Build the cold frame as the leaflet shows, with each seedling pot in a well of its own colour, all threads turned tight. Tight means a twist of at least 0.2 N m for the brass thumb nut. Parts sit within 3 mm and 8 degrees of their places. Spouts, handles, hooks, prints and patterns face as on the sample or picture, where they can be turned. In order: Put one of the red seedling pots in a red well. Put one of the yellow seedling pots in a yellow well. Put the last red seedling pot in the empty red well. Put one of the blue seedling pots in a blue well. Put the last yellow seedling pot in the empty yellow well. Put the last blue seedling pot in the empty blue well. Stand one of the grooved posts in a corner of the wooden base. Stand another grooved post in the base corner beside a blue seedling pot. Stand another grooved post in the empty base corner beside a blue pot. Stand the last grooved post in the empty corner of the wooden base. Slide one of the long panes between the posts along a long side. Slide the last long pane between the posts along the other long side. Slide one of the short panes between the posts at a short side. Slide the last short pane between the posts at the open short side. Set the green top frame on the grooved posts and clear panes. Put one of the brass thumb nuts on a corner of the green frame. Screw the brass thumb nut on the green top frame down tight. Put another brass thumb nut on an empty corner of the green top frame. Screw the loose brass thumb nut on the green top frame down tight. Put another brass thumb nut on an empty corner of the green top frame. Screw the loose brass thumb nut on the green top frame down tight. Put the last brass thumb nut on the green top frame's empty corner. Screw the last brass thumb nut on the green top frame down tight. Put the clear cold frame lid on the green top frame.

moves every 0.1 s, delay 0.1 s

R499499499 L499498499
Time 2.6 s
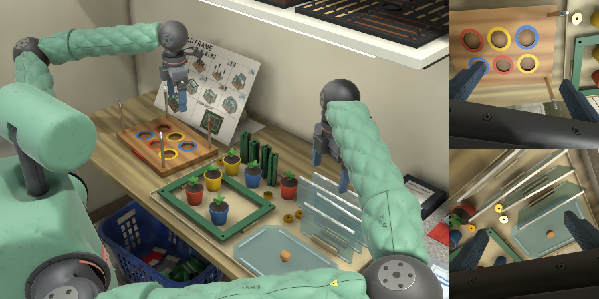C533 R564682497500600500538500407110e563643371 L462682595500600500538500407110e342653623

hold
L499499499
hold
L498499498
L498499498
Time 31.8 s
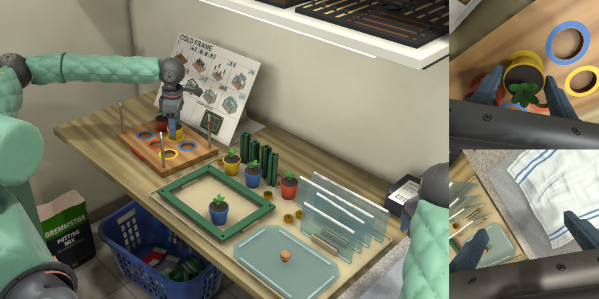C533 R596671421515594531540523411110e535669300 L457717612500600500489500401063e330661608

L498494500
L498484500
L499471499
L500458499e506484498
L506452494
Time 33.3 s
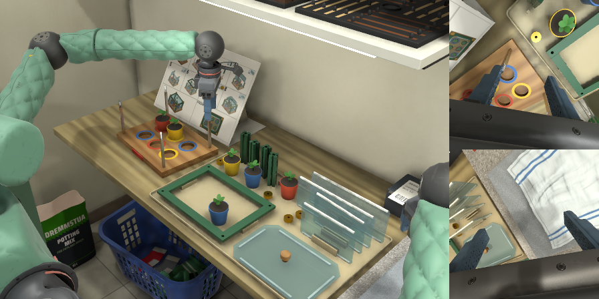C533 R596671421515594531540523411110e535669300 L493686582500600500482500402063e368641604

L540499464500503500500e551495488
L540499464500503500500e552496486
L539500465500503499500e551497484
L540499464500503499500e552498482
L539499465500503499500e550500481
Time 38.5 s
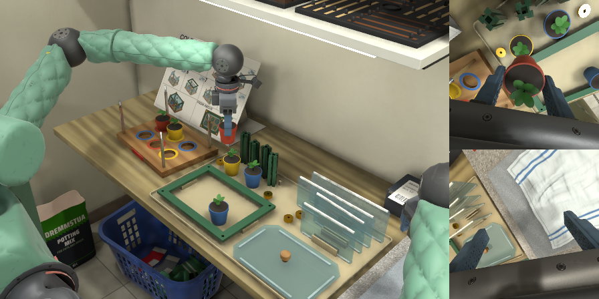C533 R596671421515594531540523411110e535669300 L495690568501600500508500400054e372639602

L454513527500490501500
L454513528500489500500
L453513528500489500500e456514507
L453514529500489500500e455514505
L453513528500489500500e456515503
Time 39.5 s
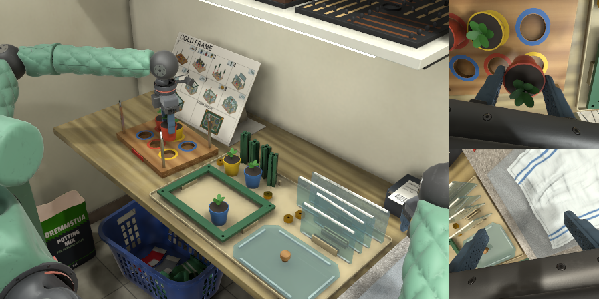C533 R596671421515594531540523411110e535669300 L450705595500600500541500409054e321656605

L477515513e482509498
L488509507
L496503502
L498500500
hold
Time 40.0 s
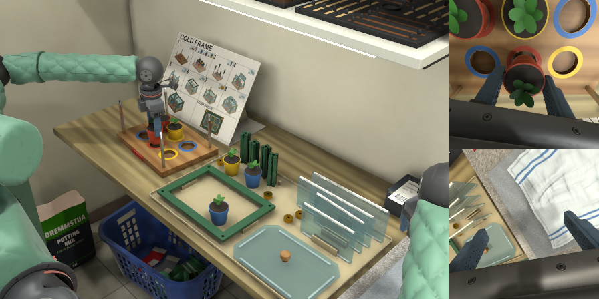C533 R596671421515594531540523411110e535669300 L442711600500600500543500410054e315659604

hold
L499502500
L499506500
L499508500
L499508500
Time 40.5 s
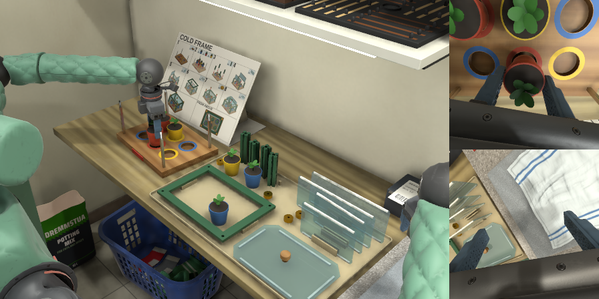C533 R596671421515594531540523411110e535669301 L442714600500600500543500410054e315660604

L499508500
L499508500
hold
L499501500
hold
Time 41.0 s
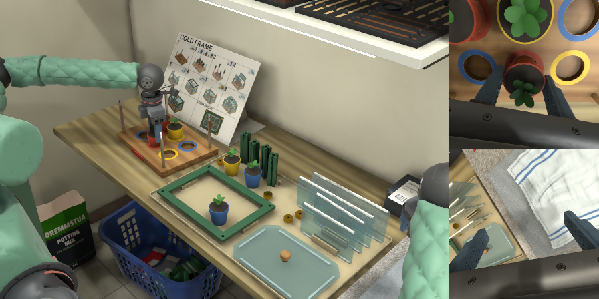C533 R596671421515594531540523411110e535669300 L442717600500600500543500410054e315661605

hold
L499499500500500500509
hold
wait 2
L498494500
L498484500
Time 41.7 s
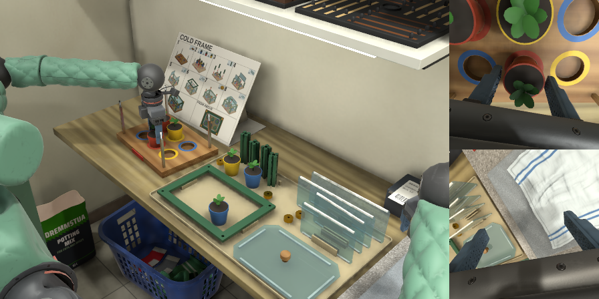C533 R596671421515594531540523411110e535669300 L442716600500600500543500410063e315661605

L499470499
L500456498e507484499
L503449493e511480499
L508449485500502500500e517479500
L514457475500506500500e524480501
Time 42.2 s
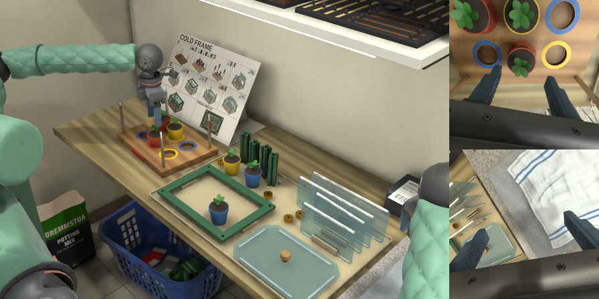C533 R596671421515594531540523411110e535669300 L443695597500600500542500409063e318653604

L518468468500512500500e528480501
L519480466500517500500
L517488468500519500500
L515494470500519500500
L514498471500519500500
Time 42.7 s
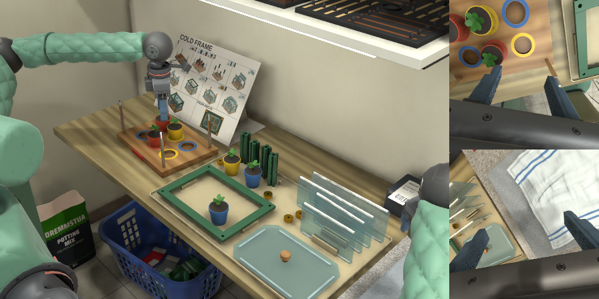C533 R596671421515594531540523411110e535669301 L453685581500600500515500401063e330646605

L515500471499519499500e526493501
L515502471499520499500
L515503471500520500500
L515504472500519500500
L515504471500519500500
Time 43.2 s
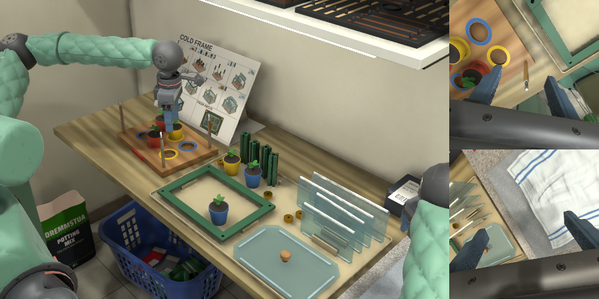C533 R596671421515594531540523411110e535669301 L462687566500600500479500402063e343643605

L515505471500519500500e530497500
L515505472499519499500e530497499
L515504471499520499500e531497498
L514505471500519500500
L515505471500519500500
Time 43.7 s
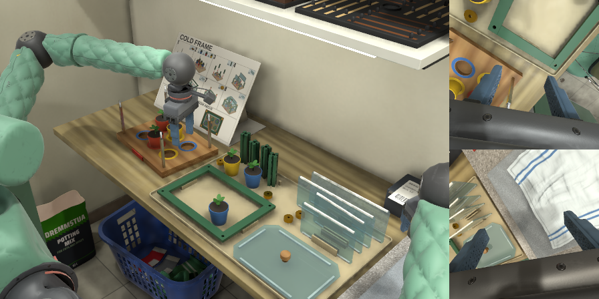C533 R596671421515594531540523411110e535669301 L471690551500600500447500415063e357641605

L515505472500519500500
L515505472500519499500e534501496
L515504471500519499500e534500495
L515505471499519500500e535501494
L515506471499520500500
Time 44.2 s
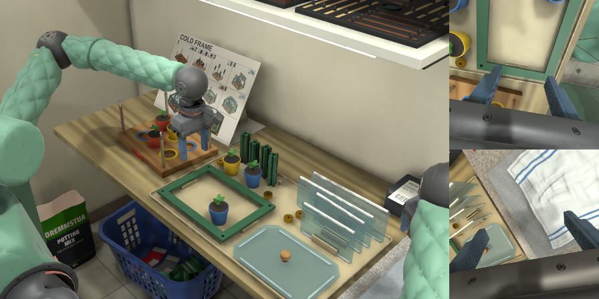C533 R596671421515594531540523411110e535669301 L480693536500600500421500439063e373641603

L515506471500520500500
L515505471500519499500
L516506470500519499500e537504491
L517508469500518500500e539503489
L519512464500516500500e544505486
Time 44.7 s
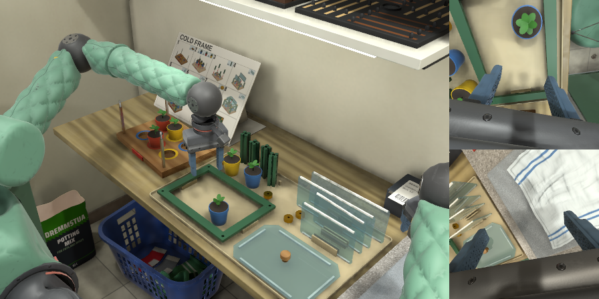C533 R596671421515594531540523411110e535669301 L491698518500600500404500473063e390641598

L518514466500511500500e541506486
L512513477500506499500
L505508487
L500503496
hold
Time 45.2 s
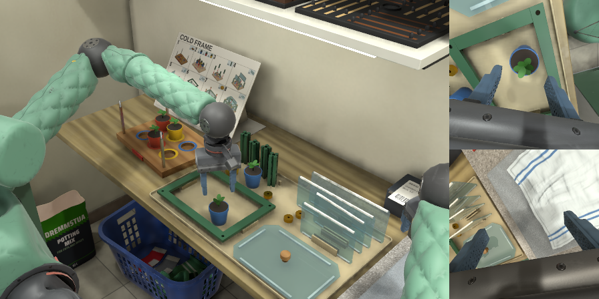C533 R596671421515594531540523411110e535669301 L496703509500600500402500481063e402643594

L499499500
hold
hold
L498507500499500501505
L498517500
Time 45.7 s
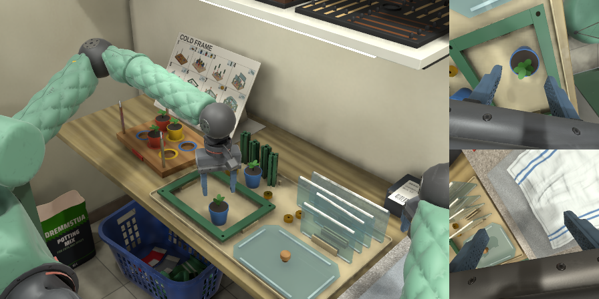C533 R596671421515594531540523411110e535669301 L496704509500600500402500481063e403644595

L499528500
L499533499e509518501
L498529499
L499518500
L499508500
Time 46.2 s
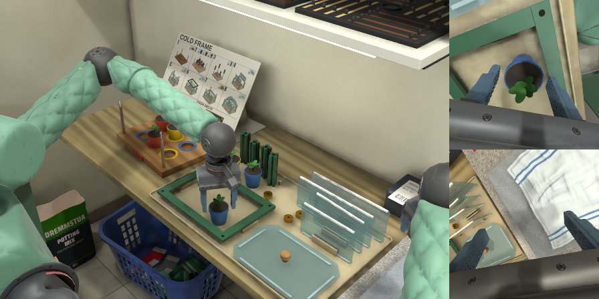C533 R596671421515594531540523411110e535669301 L496719509499600499402499481068e405651596

hold
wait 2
L498498500500500500483
hold
hold
L499499500
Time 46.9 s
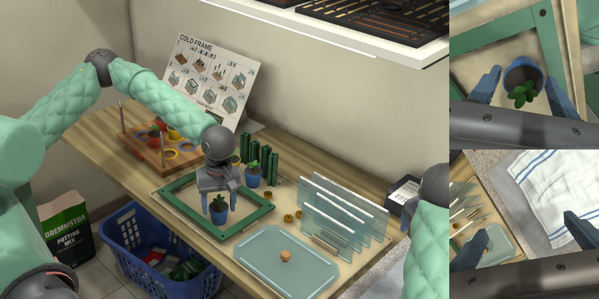C533 R596671421515594531540523411110e535669301 L496719509499600499402499481054e405652596

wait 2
L499494500
L499484500
L499469501
L498455501e497480496
L496446504500499499500e493474495
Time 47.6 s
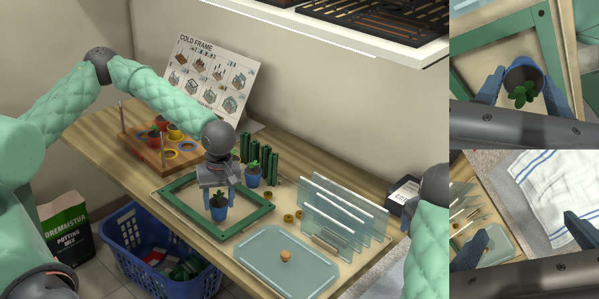C533 R596671421515594531540523411110e535669301 L496711509499600499402499481054e403646595

L493443508e489476497
L489447517500496500500e482481501
L484454526500492500500e474484505
L480463531500488500500e470488507
L480473531500484500500e471492507
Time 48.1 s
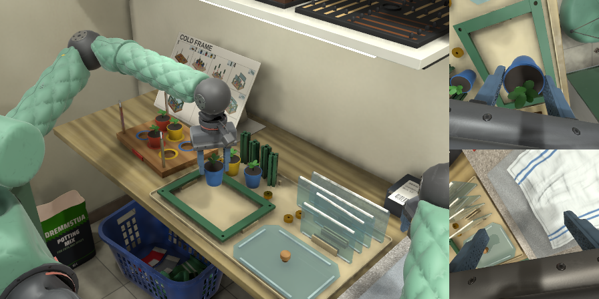C533 R596671421515594531540523411110e535669301 L490683519500600499405500470054e389635597

L482483527500481501500e476495505
L485489523500480501500
L486491522500480500500
L486493522501481500500
L485495522501481500500
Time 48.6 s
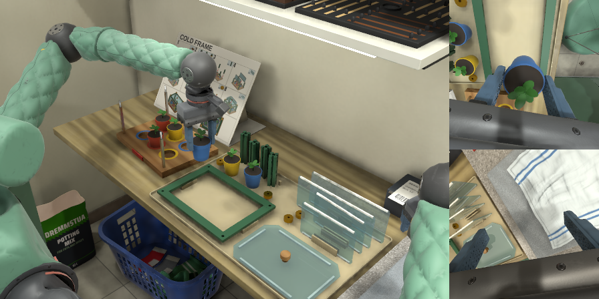C533 R596671421515594531540523411110e535669301 L483678530500600499419500442054e375633599

L485496522500481500500e481500504
L486496522500481500500e481499503
L486497522500481500500e482500503
L486498521500481500500
L486498521500480500500
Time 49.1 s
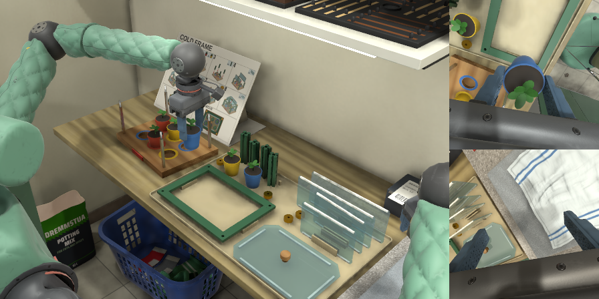C533 R596671421515594531540523411110e535669301 L475677542500600499444500417054e363633601

L485499522500480500500
L485499522500481500500
L485499522500481500500e483503502
L486499521501481500500e484501501
L486498522501480500500e483502501
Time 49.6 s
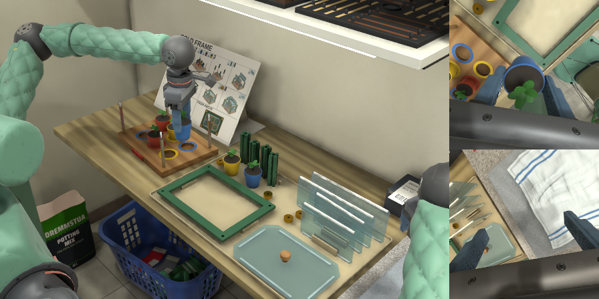C533 R596671421515594531540523411110e535669301 L468677553500600499476499403054e351634602

L486498521500481500500e485503501
L485499522500481500500e484503501
L485498522500481500500
L485498522500481500500
L486499522500480500500
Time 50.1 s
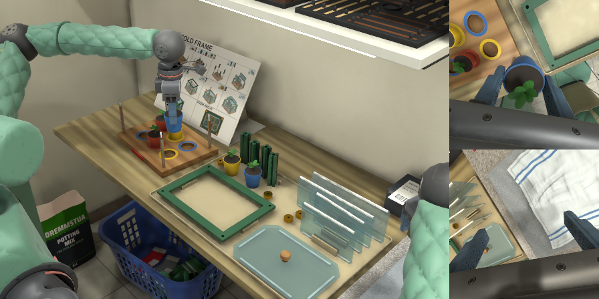C533 R596671421515594531540523411110e535669301 L461676564500600500511500401054e340636603

L486499522500480500500
L486499522500481500500
L485499522500481500500e486504500
L485499521501481500500e487502499
L485498521501481500500e488502499
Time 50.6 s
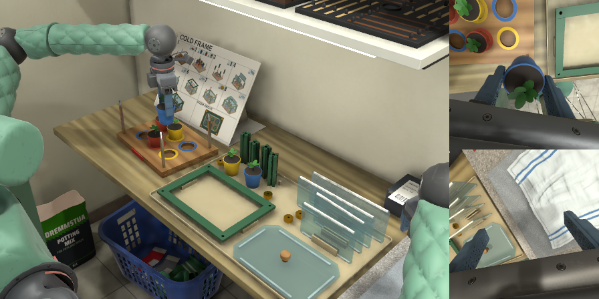C533 R596671421515594531540523411110e535669301 L454677576500600499545499411054e330638602

L486499522500480500500e489504500
L485499523500480500500
L485500522500481500500
L485500522500481500500
L486501522500481500500
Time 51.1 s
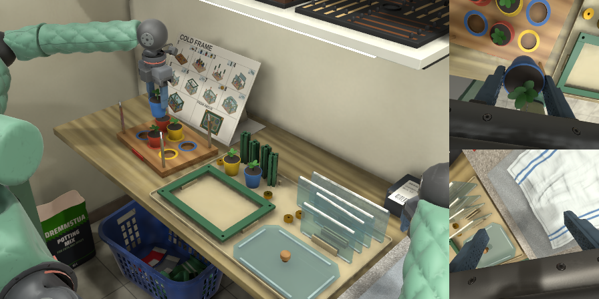C533 R596671421515594531540523411110e535669300 L447677587500600500573500432054e322641602

L486502522500480500500
L485504522500480500500e490505499
L485505522500481500500e490503498
L485506521501481500500
L484511525501481500500
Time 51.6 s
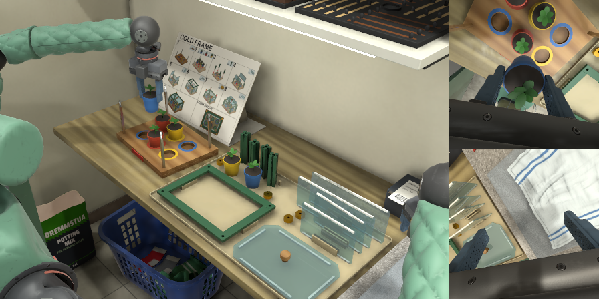C533 R596671421515594531540523411110e535669300 L440679599500600500592500462054e314645601

L482518529500481500500
L480528530500484500500
L481538529500489500500
L485544521500495500500e490517501
L490548513e493514501
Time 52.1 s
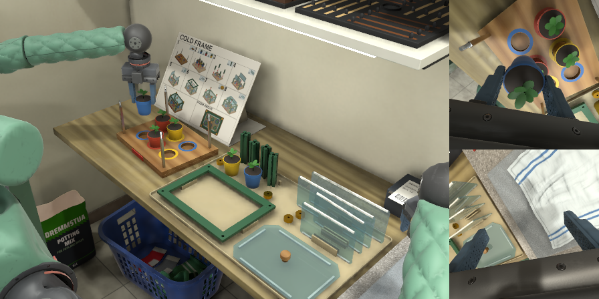C533 R596671421515594531540523411110e535669300 L431694613500600500599500488054e305654600

L495543506
L498532502
L499517500
L499506499
hold
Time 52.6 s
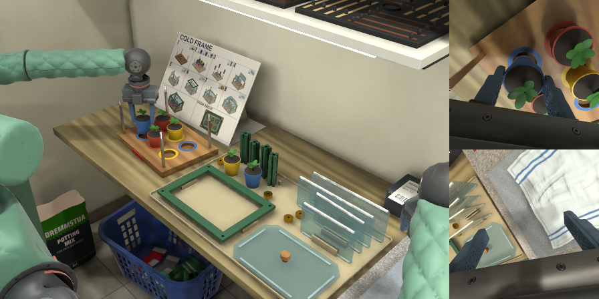C533 R596671422515594531540523411110e535669301 L430711616500600500599500489054e304659601

hold
L500502499500500499500
L501507499
L500509499501499499500
L500508500
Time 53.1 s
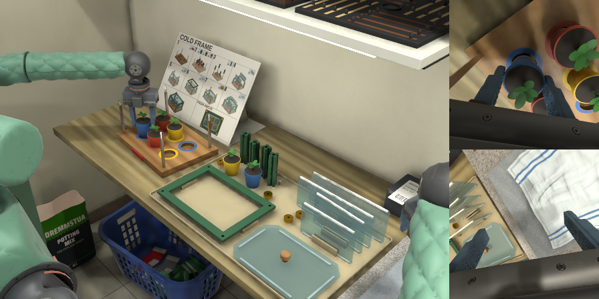C533 R596671421515594531540523411110e535669301 L430714615501600500599499489054e304660601

L499508500
L499508500
L499505499
hold
hold
L499499500
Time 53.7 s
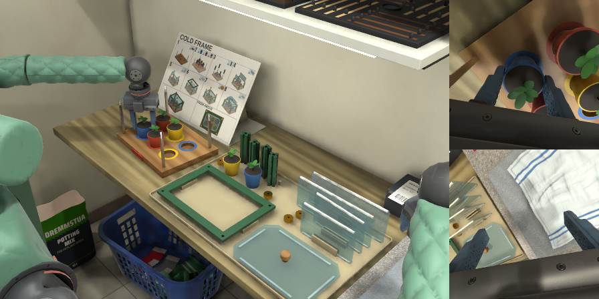C533 R596671421515594531540523411110e535669301 L430717615501600501599499490054e303661601

hold
hold
hold
L499499500500500500510
L499499500500500500509
hold
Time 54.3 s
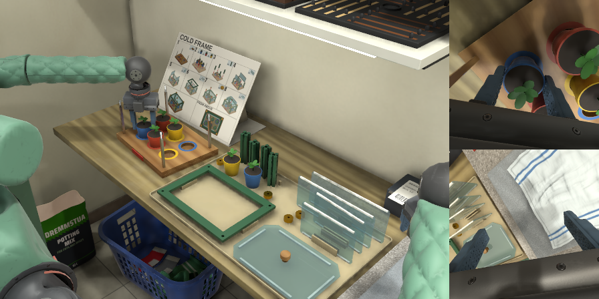C533 R596671421515594531540523411110e535669301 L430717615501600501599499490064e304661601

hold
L499495499
L499487499
L500477499
L501467498
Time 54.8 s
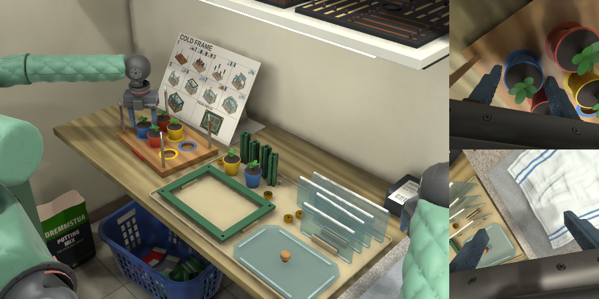C533 R596671421515594531540523411110e535669301 L430712615501600501599499490063e304660601

L507463494500503500500
L517465487500507500500e524481504
L525472482500512500500e530478505
L525481483500516500500e530483505
L521487485499518500500e526487504
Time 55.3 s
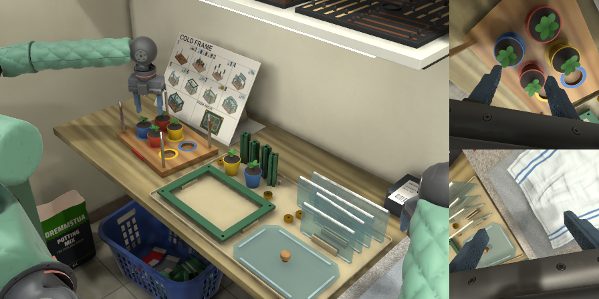C533 R596671421515594531540523411110e535669301 L440697609501600501597499474063e313652602

L518490487499519500500
L516490487500519500500
L516492487500519500500
L517492488500519499500
L517493489500519499500
